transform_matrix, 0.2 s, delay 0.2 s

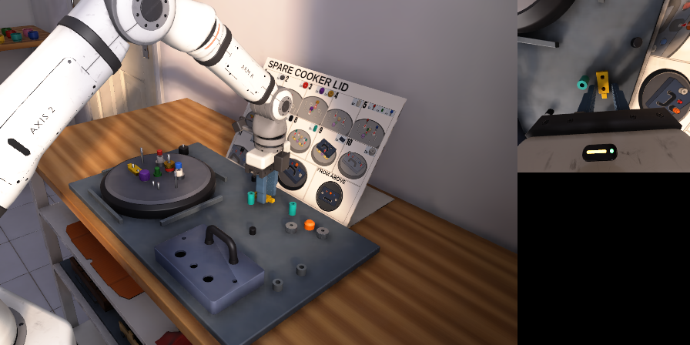R 660 -165 32, 0 1 -100, 99 -14 0, 30. Base. Camera -113 -517 557, 79 38 -48, 45 -89 3
matrix: 0.140 0.990 0.003 0.660 0.990 -0.140 0.009 -0.165 0.009 0.002 -1.000 0.032; gripper: 0.030
base: 0.000 0.000 0.000

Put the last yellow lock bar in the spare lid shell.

matrix: 0.132 0.991 0.004 0.661 0.991 -0.132 0.009 -0.165 0.009 0.002 -1.000 0.031; gripper: 0.000
